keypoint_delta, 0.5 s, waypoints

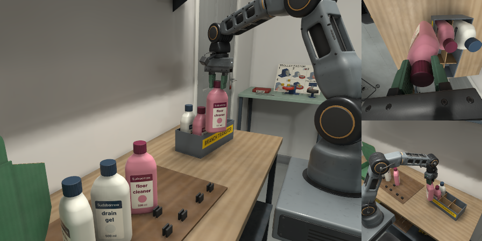R 143 148 982, -1 100 -1, -88 0 47, 34. Base. Camera 456, 0 28 96, 100 0 0

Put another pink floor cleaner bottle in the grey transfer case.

R538504604497500527505500474 B500500500
